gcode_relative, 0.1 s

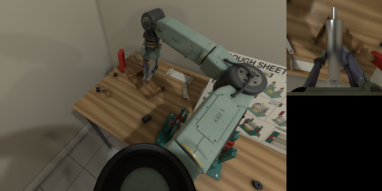R 745 -22 902, 0 0 -100, 30 95 0, 39. Base. Head 2 52. Camera 232 2 1340, 62 2 -79, 3 -100 0

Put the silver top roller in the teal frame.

G91 G1 X-11.1 Y9.4 Z7.8 A0.1 B0.0 C3.9 S30.6
